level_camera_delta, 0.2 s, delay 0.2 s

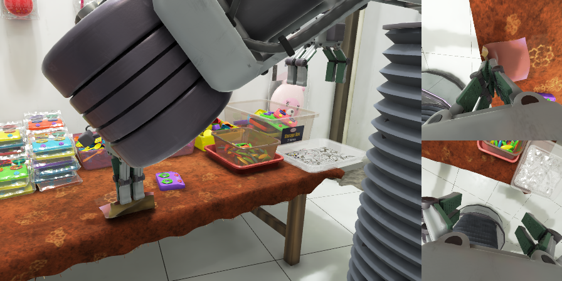R 244 94 754, 0 100 0, 87 0 50, 112. L -164 306 614, 4 100 -4, -63 5 77, 2. Camera 724, 0 30 96, 100 -1 0

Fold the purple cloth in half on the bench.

R500500500500500500500 L482503537495504496502
